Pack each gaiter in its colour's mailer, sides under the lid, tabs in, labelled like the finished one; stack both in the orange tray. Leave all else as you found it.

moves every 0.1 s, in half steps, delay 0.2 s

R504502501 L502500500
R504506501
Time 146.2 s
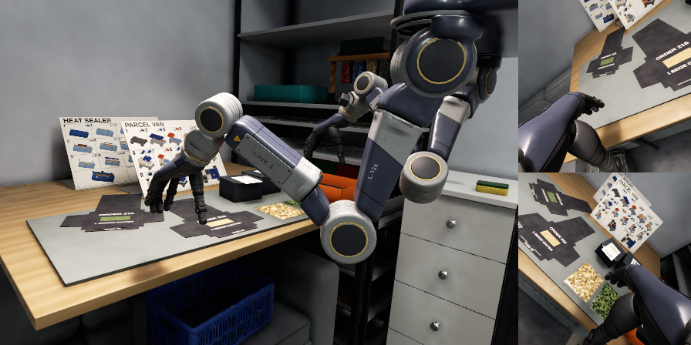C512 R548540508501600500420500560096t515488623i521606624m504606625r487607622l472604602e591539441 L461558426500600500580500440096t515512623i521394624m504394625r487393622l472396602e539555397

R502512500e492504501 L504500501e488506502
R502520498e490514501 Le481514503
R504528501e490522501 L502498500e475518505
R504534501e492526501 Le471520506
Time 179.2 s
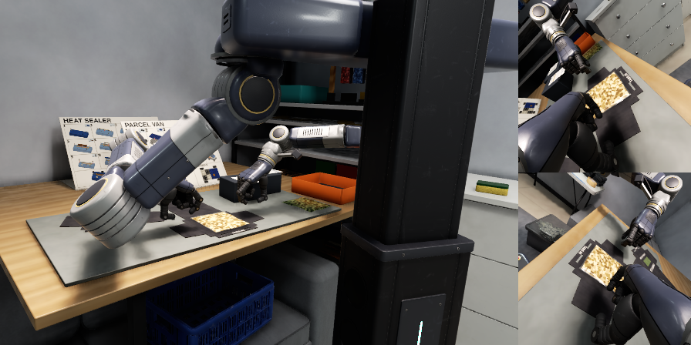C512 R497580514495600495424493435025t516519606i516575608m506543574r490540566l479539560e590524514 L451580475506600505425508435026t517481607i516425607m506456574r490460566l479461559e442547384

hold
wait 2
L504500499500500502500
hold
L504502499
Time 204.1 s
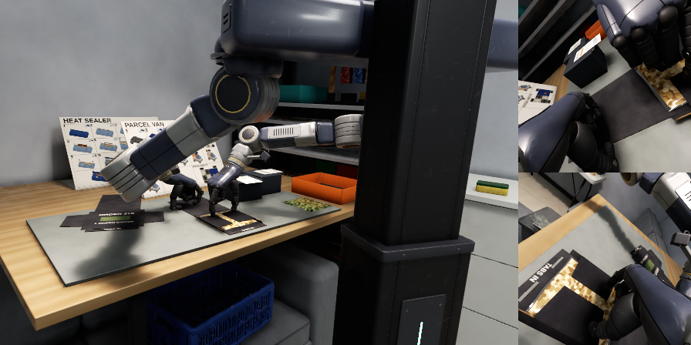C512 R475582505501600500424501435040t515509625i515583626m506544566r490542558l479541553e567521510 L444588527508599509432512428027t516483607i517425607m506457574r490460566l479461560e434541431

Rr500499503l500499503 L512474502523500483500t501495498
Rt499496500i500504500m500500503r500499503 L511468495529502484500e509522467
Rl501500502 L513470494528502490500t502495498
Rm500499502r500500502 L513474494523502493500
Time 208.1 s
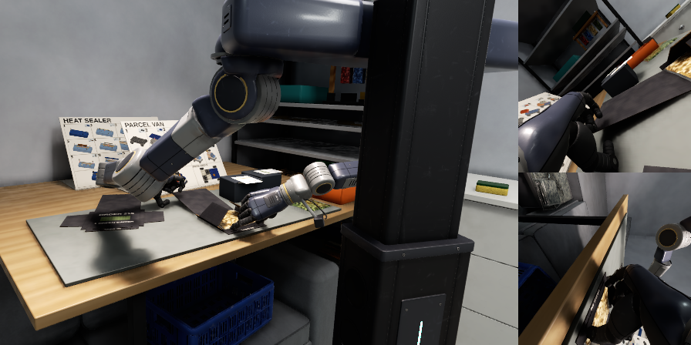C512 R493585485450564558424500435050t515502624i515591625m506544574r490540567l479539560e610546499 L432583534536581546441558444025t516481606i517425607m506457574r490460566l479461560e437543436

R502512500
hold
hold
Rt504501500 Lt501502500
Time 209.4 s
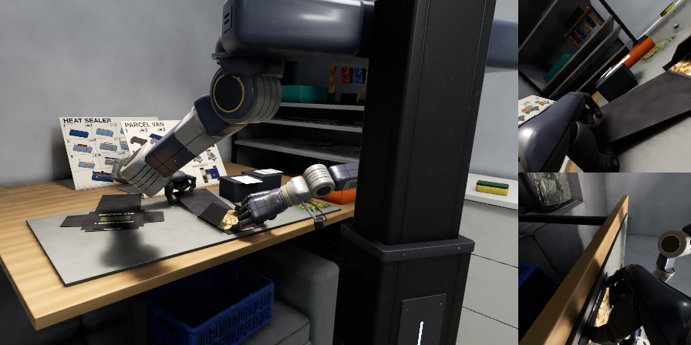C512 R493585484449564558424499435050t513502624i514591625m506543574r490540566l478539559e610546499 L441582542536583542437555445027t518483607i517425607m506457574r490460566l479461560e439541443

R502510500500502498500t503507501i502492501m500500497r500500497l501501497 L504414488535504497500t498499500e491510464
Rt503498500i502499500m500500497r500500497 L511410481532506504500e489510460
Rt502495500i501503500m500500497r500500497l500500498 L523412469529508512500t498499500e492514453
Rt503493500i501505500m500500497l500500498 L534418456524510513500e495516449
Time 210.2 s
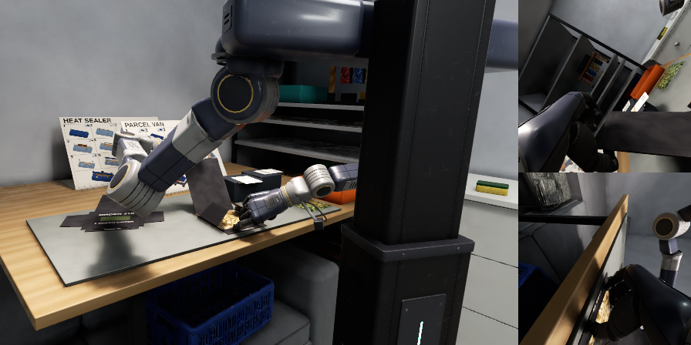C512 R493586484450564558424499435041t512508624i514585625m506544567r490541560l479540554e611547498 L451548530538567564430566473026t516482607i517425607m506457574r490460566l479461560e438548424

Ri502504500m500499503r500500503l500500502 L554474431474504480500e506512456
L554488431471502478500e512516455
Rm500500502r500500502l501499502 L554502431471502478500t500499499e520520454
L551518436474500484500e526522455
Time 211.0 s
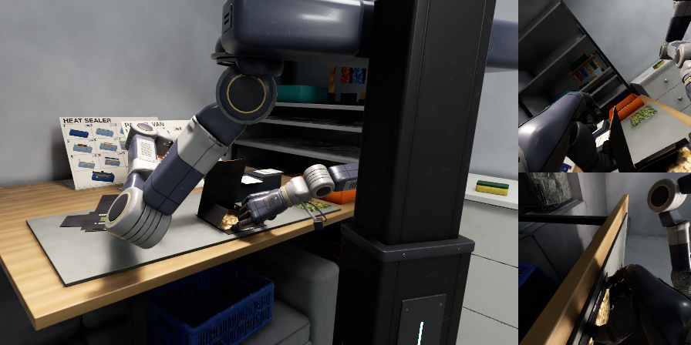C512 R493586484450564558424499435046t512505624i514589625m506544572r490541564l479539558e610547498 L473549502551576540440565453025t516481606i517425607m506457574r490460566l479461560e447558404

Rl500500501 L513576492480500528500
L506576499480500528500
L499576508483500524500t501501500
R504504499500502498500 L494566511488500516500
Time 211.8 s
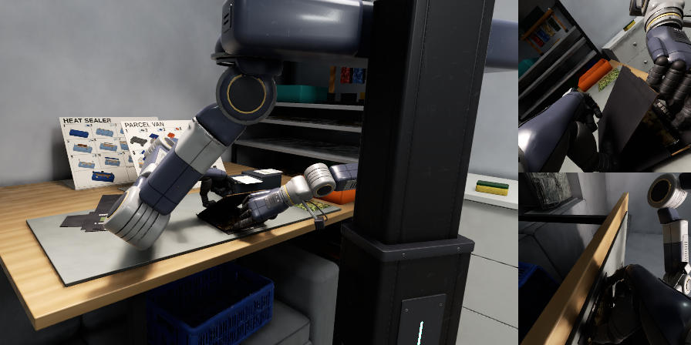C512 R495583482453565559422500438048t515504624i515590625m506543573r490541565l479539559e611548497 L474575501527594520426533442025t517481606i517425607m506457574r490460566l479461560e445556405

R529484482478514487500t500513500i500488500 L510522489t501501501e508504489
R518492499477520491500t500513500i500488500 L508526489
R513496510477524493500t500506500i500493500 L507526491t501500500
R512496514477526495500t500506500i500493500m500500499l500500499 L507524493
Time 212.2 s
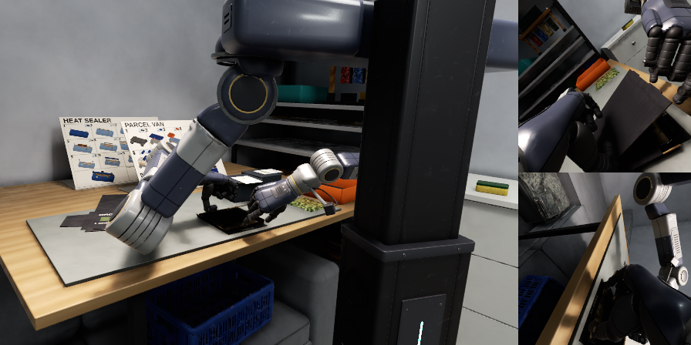C512 R502580478465578551416497446032t515514624i515580625m506543574r490541566l479539560e611546499 L476579499527594520426534442026t516482607i517425607m506457574r490460566l479461560e448558402

R512496516477526495500t500498500i500498500m500500499l501500500 L505520495
R510494517477526493500t500502500i500497500m500501500 L503518494
R505494519479526493500t500502500i500496500m500500501
R502496516478528495500t501512499i501488498m500500498r500500498l500501498 L502514498
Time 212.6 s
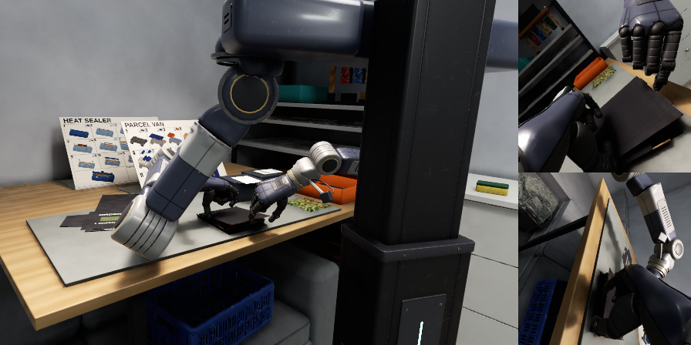C512 R504579481478589541407494465027t515517624i516574625m506544574r490541566l479539560e611549496 L476582498526594521426533442024t515480606i517425607m506457574r490460566l479461560e450559401

R498498516480530497500t502522496i502479495m500500497r500500497l500500497 Lt503503501
R494498513482530500500t500500501i499505500m500500501r500500501l500500501 Lt503504501
R495498509484530500500t499493501i498511502m500500502l500500502
R495498507484530500500l500500502 Lt503505501
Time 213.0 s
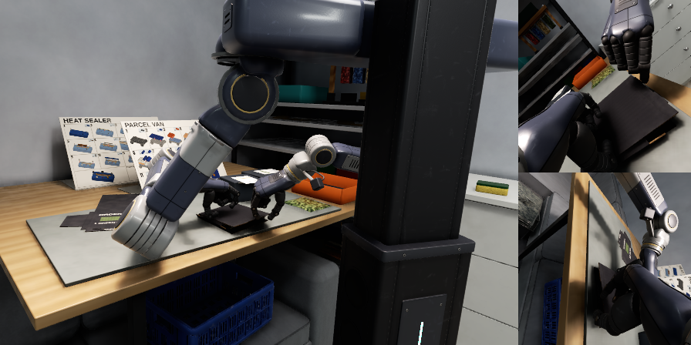C512 R504578484489595530401492487004t516532623i517559623m506544572r490541564l479539558e608553493 L476582498526595520425533442024t515479606i517425607m506457574r490460566l479461560e450559401

R491496507484530500500
R489496507484532498500 Lt503505501
R489498507484532498500 Lt504506501
R489498507484530500500
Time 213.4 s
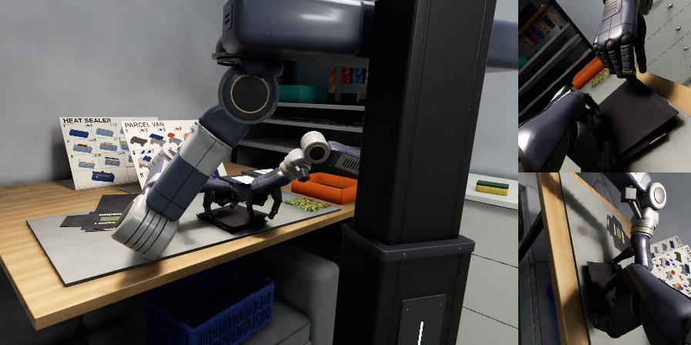C512 R503577486496598519401493512022t515521624i515573626m506544574r490541566l479539560e602557490 L477582498526595520425533442024t515480606i517425607m506457574r490460566l479461560e450559401

R489496509484530500500 Lt505506501
R489496509482530500500
R489498507482530500500e471496508 Lt505506500
R491500505486526500500
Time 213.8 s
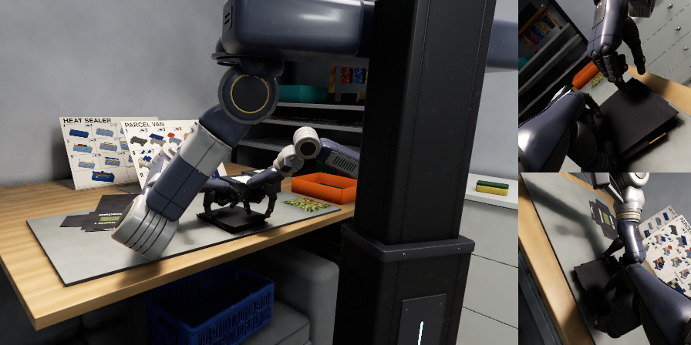C512 R500576487499600506406497535023t515521624i515573626m506544574r490541566l479539560e595558489 L477582498526595520425533442025t516481607i517425607m506457574r490460566l479461560e450559401

hold
R500500500
hold
R502500498500500500500
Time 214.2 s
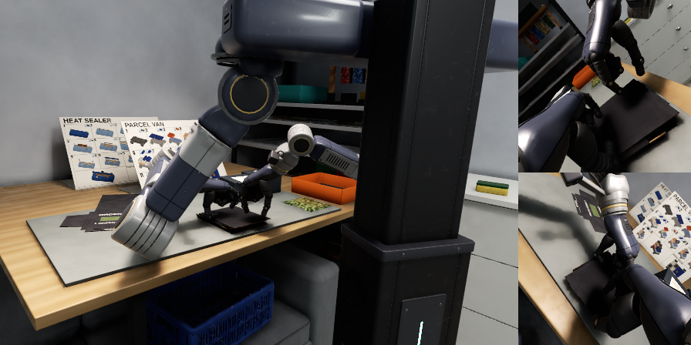C512 R499575488500600500411500546023t515521624i515573626m506544574r490541566l479539560e593558490 L476582498526595520425533442026t518482607i517425607m506457574r490460566l479461560e450559401

hold
Lt503504499
hold
hold
hold
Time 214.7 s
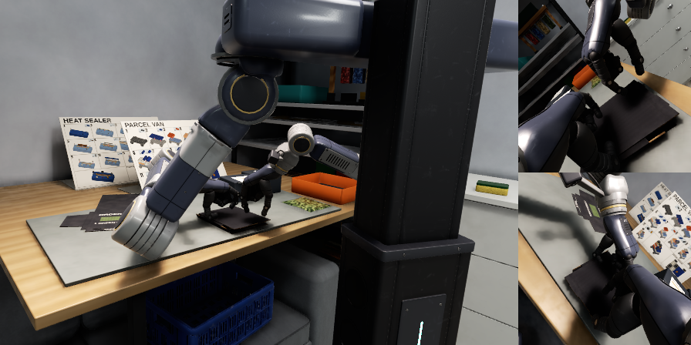C512 R499575488500600500411500546023t515521624i515573626m506544574r490541566l479539560e593558490 L476583498526594520425533442027t518483607i517425607m506457574r490460566l479461560e450559401

R501508504499496496500 Lt503503499
R502514512497492494500
R502516514497492494500 Lt502502499
R504516513497492494500
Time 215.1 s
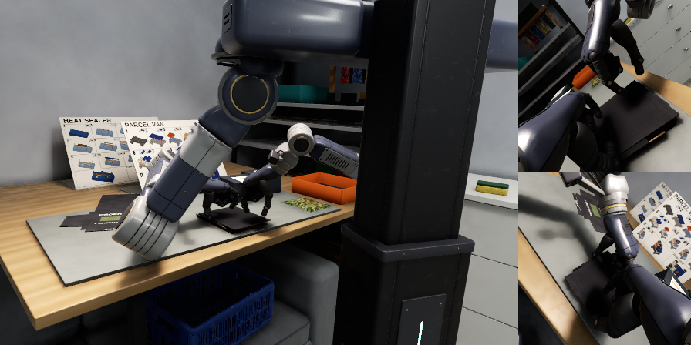C512 R499576488502600499410502544023t515521624i515573626m506544574r490541566l479539560e593557491 L476583498526594520425533442027t519483606i517425607m506457574r490460566l479461560e450559401

R503514506
R502512500 L502502498t500507502i499495503
R500510498 L500488500t498513511i498487515
R502508498 L495472509t499518516i499488517
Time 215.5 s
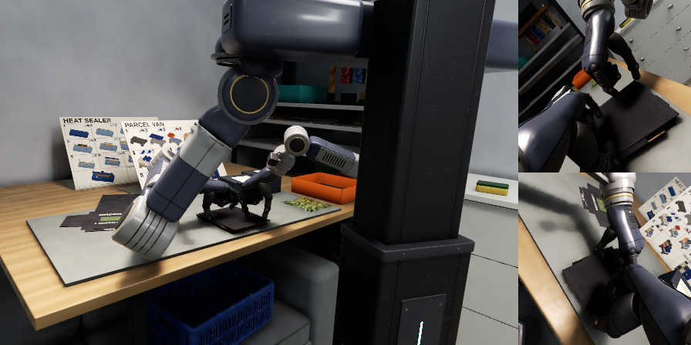C512 R499579491506600497408506540023t515521624i515573626m506544574r490541566l479539560e593557491 L476583498526594520425533442027t519483606i517424607m506457574r490460566l479461560e450559401

R502506498 L475468535497496504500t498514514
L453474560495492507500t498507506i500497504e437452560
L445476577493492509500t501501502
L447478579490492513500t499497501
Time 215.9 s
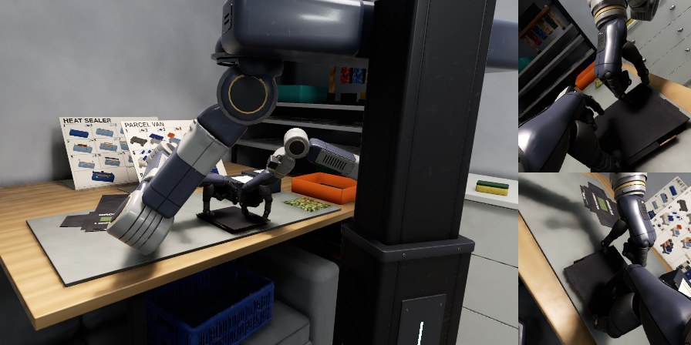C512 R500580490505600498408506540023t515521624i515573626m506544574r490541566l479539560e593557491 L472577503524595519426530440051t518500623i515411625m506457574r490460566l479461560e442554408

L473494563485494520500t498499501
L498514540482496526500
R505504497503500506500 L511520520485498522500t498500500
R506506497506500515500i500501500 L513518508490500515500
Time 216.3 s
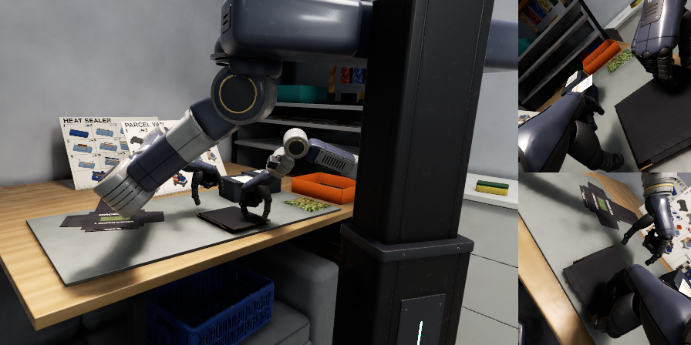C512 R499580491506600498408506540023t515521624i515573625m506544574r490541566l479539560e593557491 L463575518512599509426515434050t516498624i515409625m506457574r490460566l479461560e433543425

R506508497508500517500 L512518504492500511500
R506508497509500519500 L510520501492500511500
R506508499511500522500i500501500 L510528497e499494510
R506510499511500524500e542522447 L513536492498500502500
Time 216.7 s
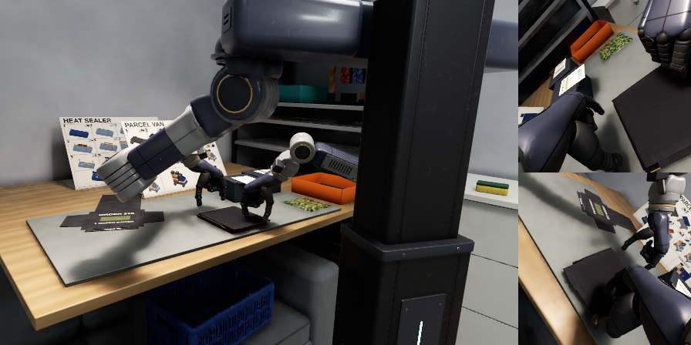C512 R500581491495600502408494540023t515520624i515573625m506544574r490541566l479539560e600562483 L464579520501600501425501433049t515498624i515409625m506457574r490460566l479461560e432540430

R506512499511500524500 L514526486
R504512501509500521500i500499500 L512510486
R502510500506500513500 L507502491
hold
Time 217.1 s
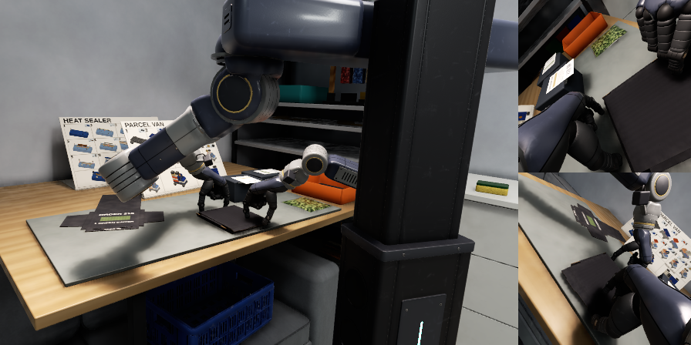C512 R500582491477597510411475539024t515520624i515574625m506544574r490541566l479539560e609567470 L467584518499600499425498433049t515498624i515409625m506457574r490460566l479461560e433542428

hold
hold
hold
L502500498
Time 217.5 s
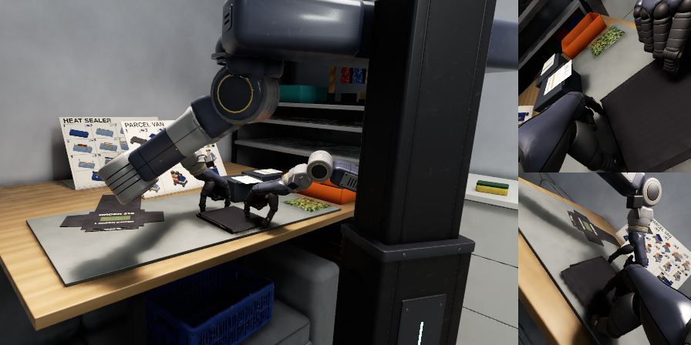C512 R500582491474596512412471538024t515520624i515573625m506544574r490541566l479539560e610567469 L467585518499600499426498433049t515498624i515409625m506457574r490460566l479461560e433542428

Rt500501501 Li501499500
L502500500
hold
hold
hold
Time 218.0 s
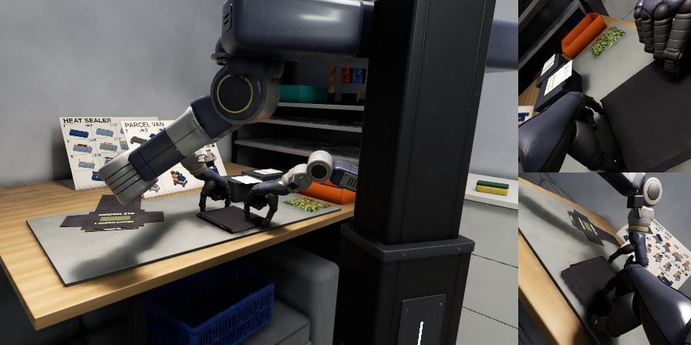C512 R500582491474596512412471538023t515520625i515573625m506544574r490541566l479539560e610567469 L467584518499600499426498433050t514498624i515409625m506457574r490460566l479461560e433542428

R495508507t500501500 L502502498
R490508513 Li501500501
R490508513498500498500
R492508511499500496500t499504499
R492506511499500494500t498506499 Lt501500500
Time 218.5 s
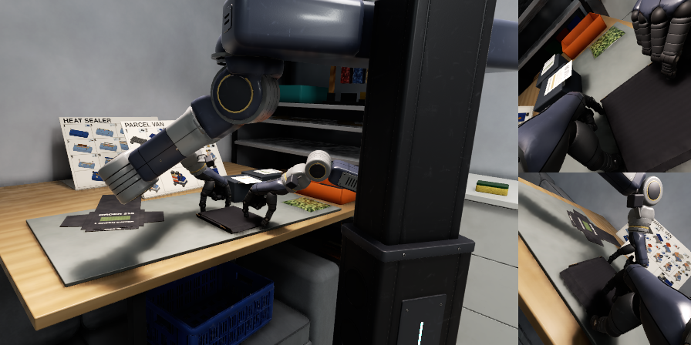C512 R498582492474596511412472538027t516517625i515573625m506544574r490541566l479539560e608567471 L467584518499600499426498433050t514498624i515409626m506457574r490460566l479461560e433542428

R492504511499500496500t498508498
R492504511499500496500t497510498 Lt502500501
R494502511t497511498
R495502509t496513498 Li501500500
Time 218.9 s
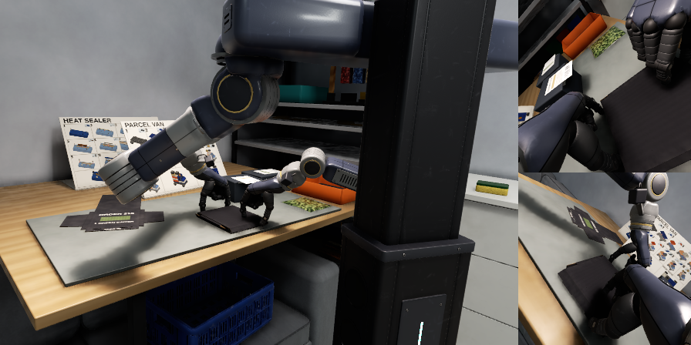C512 R497582494478597509411477539029t517514625i515573625m506544574r490541566l479539560e605565476 L467584518499600499426498433050t514498624i515409626m506457574r490460566l479461560e433542428

R495502509t496514498 Lt502494500i501502500l500500499
R495502509t496516498 Lt502485500i501511501m500500497r500500497l500500498
R497502510t496517498 Lt503475499i502522500l501500497
Rt496519498 Lt503477498i503522499m500500497r500500497
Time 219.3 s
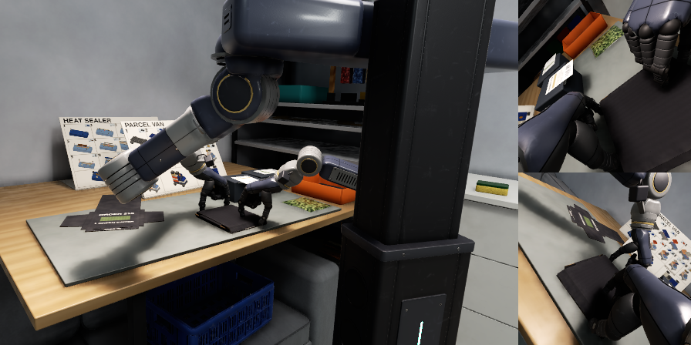C512 R496582495480598508410478539030t517513624i515573625m506544574r490541566l479539560e604565477 L467584518498600499426498433048t512496625i513410626m506457574r490460566l479461560e433542428

R499502506502500500500t496520498 Lt502491499i503511499m500500497r500500497l501499497
Rt495520497 Lt501506501i502499500m500500497r500500497
Rt498512498i501494499r500500499l500500499 Lt500513501i501492500m500500497r500500497l500500498
Rt499516497i501487497m500500497r500500497l500500497 Lt500514501i501490500m500500497r500500497l500500498
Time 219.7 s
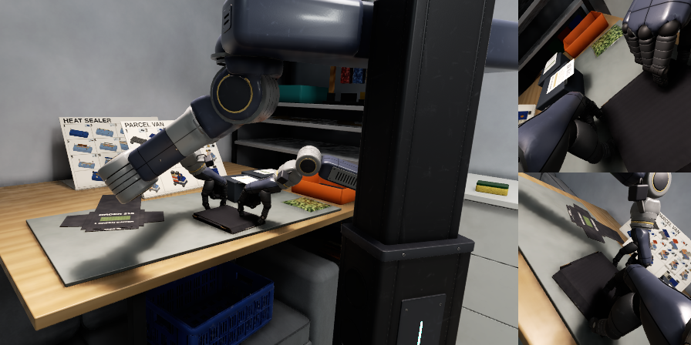C512 R496582495480598508410478539028t517515625i515573625m506544574r490541566l479539560e604565478 L466584519498600499426498432018t515475624i514426626m506457570r491460562l479460556e433542428

R497502508t499518497i501485497l501500497 Lt501511500i502491500r499499498l500500498
R497502508t499518497i501490498m500500497r500500497 Lt501508500i502493500m500499499
R497502508t498517497i500496499m500500497r500500497l501501497 Lt501506500i502494500m500499501r499499501l500500501
R497502508t498514498i500501500m500500497 Lt502505500i502494500m500500503r500499502l500500502
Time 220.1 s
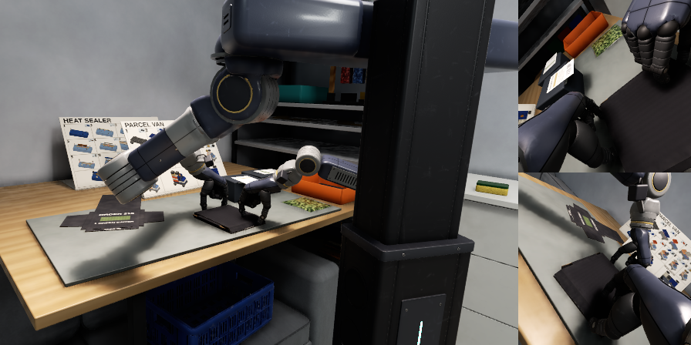C512 R495582495480598509410478539025t518513625i516562623m506544571r490541564l479539557e604565478 L466584518498600499426498432037t513489625i513417626m506457566r490460559l479460554e433542428

R497502508t497512499i499504501m500500497r500500497 Lt502505500m500500504r500500503l500501503
Rt497510499i500506502m500500497r499500497l500500498 Li503495500r500500503
Rt497510499i500506501m500500497r499501498l500501498 Lm500500502l501501502
Rt497510499i500504501m500500499l500501499 Li503495500m500500502r500500502
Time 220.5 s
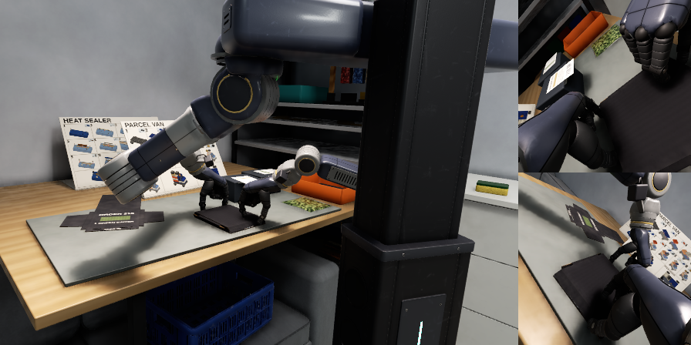C512 R495582496480598508410478539027t519512625i516563624m507544568r491541560l479540554e603564479 L466584518498600499426498432042t512493625i512415626m506456570r490459561l478460556e433542428

Rt497511499i500501500r500501500l500500501 Lt503503500
Rt497516498i500496499l500500501 Ll500500501
Rt497519498i500493498 Lm500500501r500500501
R497502506502500502500t497515499i500498500m500500502r500500501l501500501
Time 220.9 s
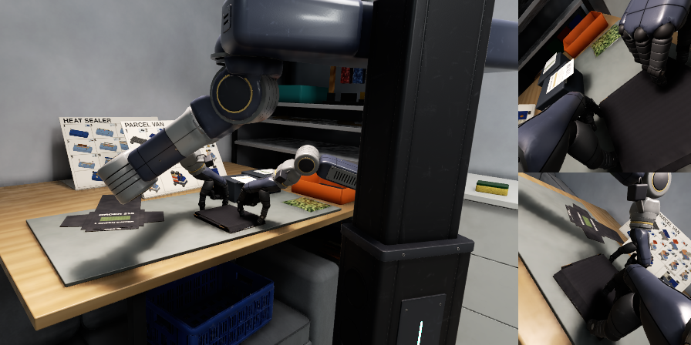C512 R495582496480598508410478539030t519511625i516567624m507544566r490541559l478541554e603564479 L466584518498600499426498432044t512494625i512413625m506456572r490459564l479461558e433542428

R495500507501500504500t496509499i499507501m500500505r500498503l501498503
R497500508505500507500t496506500i499514502r500497504l500499503 Lt503503500r500500501
R499500506507500509500r500498504
Rt495510500m500500502r500500502l500500502 Lm500500501
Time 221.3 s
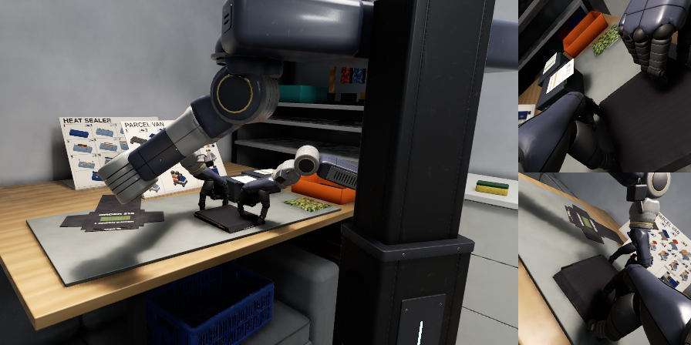C512 R494582496478597509411476539034t519508624i515571625m507543570r490540562l479539556e603565478 L466584518498600499426498432044t512494625i512413625m506456572r490459564l479461558e433542428

Rt495513499m500500503r500501502
R501504506502500502500t494516499l500500502
Rt494518499
Rt493519499r500501501
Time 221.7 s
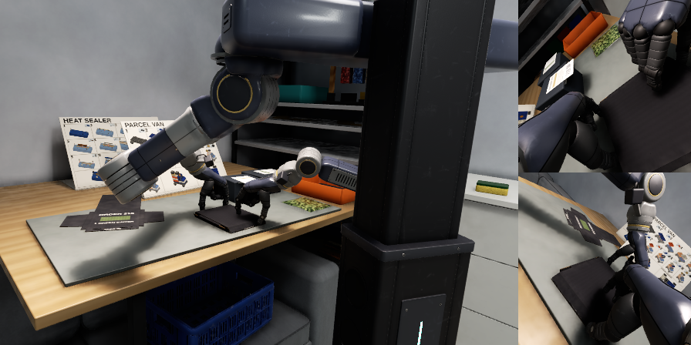C512 R494582496475596510412473538039t518507624i515577625m507543574r490540565l478539558e604565476 L467584518498600499426498432045t512494625i512412625m506456573r490459565l479461558e433542428

Rt493521498
Rt493522498
Rt493524497
Rt494525497
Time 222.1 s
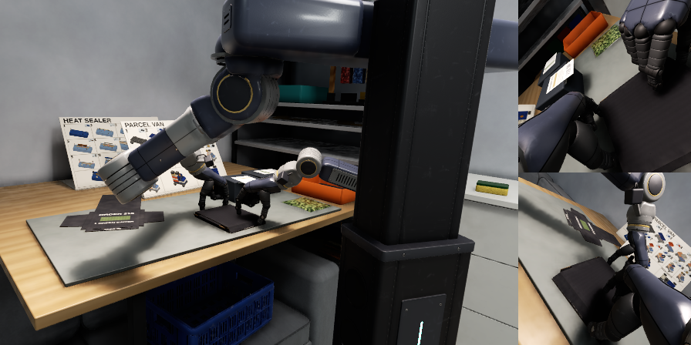C512 R494582496475596510412473538037t517508625i515577625m507544574r490540566l478540559e604565476 L466584518498600499426498432045t512494625i512412625m506456573r490459565l479461558e433542428

Rt494526496
Rt494526496
Rt495526495
Rt496525495
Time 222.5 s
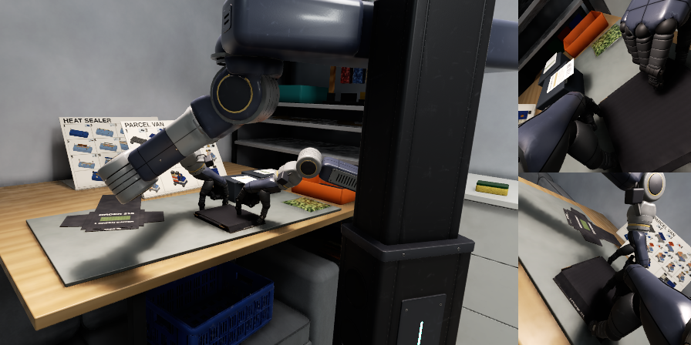C512 R494582496475596510412473538032t515513625i515577625m507544574r490540566l478540559e604566476 L466584518498600499427498432045t512494625i512412625m506456573r490459565l479461558e433542428

hold
hold
Rt498519496
Rt499518497
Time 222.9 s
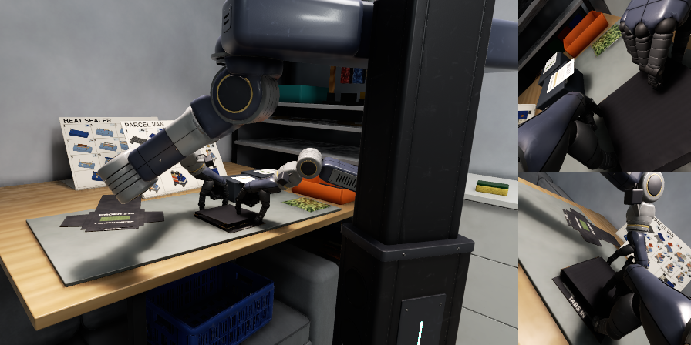C512 R494582496474596511412472538026t513520624i515577625m507544574r490540566l478540559e605566475 L466584518498600499427498432045t512494625i512412625m506456573r490459565l479461558e433542428

Rt499517497
Rt499516497
R502502502500500498500t500516497
R504502499t500515497i500501500
R507502495500500498500t500514498
R509504493501500496500t500512498i500499500
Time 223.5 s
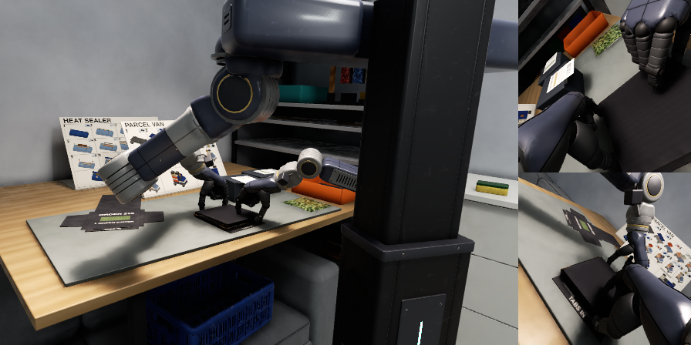C512 R494582496475596510412473538025t513520624i515578625m507544574r490540566l478540559e605566475 L466584518498600499426498432045t512494625i512412625m506456573r490459565l479461558e433542428

R509504493499500494500t500510498
R509502495497500494500t500508499i500496500
R507502495495500491500t500507499i501494500
R505504497495500489500t500505499i501493500
